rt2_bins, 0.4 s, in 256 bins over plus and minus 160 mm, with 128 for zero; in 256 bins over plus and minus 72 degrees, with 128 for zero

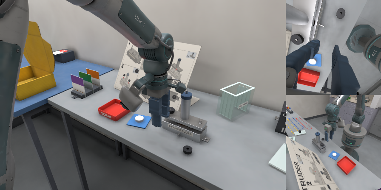R 507 -153 88, 0 -1 -100, -96 28 0, 40. Camera -7 -267 473, 84 26 -47, 28 -96 -4

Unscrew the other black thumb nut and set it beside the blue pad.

0 176 133 138 129 128 75 142
